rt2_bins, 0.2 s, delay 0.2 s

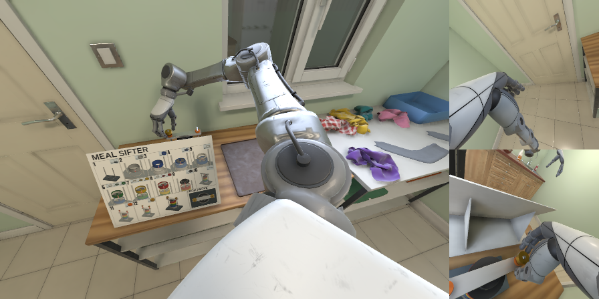R 636 -326 205, 1 0 -100, -10 99 0, 40, tips 14 22 134, 26 79 136, 7 79 135, -11 43 71. L 491 448 372, 0 0 -100, -100 0 0, 104, tips 9 10 133, 25 -112 135, 6 -113 135, -11 -113 131. Base. Head -51 45. Camera 106 -64 627, 44 -55 -71, -78 -62 0

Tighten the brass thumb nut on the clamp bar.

0 127 128 128 128 129 210 156 128 128 128 128 128 128 128 128 128 128 128 128 128 128 128 128 128 128 0 128 128 128 128 128 128 128 128 128 128 128 128 128 128 128 128 128
